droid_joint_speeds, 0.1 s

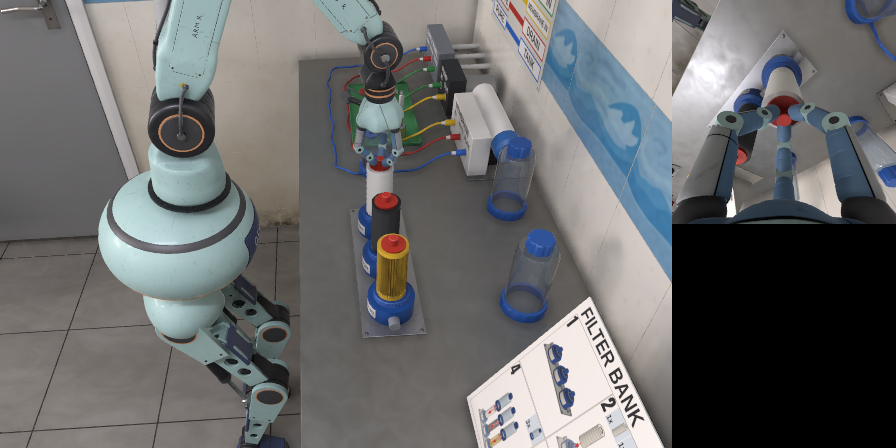R joints -7 9 128 -1 35 -8, 356 47 203, 2 1 -100, 96 26 3, 12, tips 0 -14 146, 12 7 146, -12 7 146. Torso joints 291. Base. Camera 248 -941 931, 1 74 -68, 100 -4 -3

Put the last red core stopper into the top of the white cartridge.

[0.00, -0.02, -0.01, 0.00, 0.02, 0.00, 1.00, 0.000, -0.070, 0.039, 0.080, 0.050, 0.050, -0.081, 0.050, 0.049, 0.000, 0.000, 0.000, 0.00]
